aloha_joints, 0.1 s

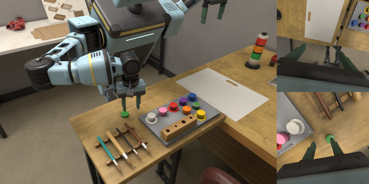R joints 121 53 -87 123 -88 93 -90, 432 -225 49, 1 -1 -100, -34 -94 1, 48. L joints 8 126 60 111 134 -103 52, 367 285 316, 0 0 -100, 0 -100 0, 110. Torso joints 358. Base. Camera 990 -563 610, -67 45 -59, 56 83 0
[0.148, 2.205, 1.044, 1.943, 2.339, -1.796, 0.913, 1.00, 2.111, 0.927, -1.516, 2.142, -1.543, 1.626, -1.578, 0.44, 0.358, 0.000, 0.000, 0.000]

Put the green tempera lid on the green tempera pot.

[0.147, 2.204, 1.043, 1.942, 2.338, -1.797, 0.911, 1.00, 2.079, 1.006, -1.528, 2.199, -1.573, 1.609, -1.601, 0.44, 0.358, 0.000, 0.000, 0.000]
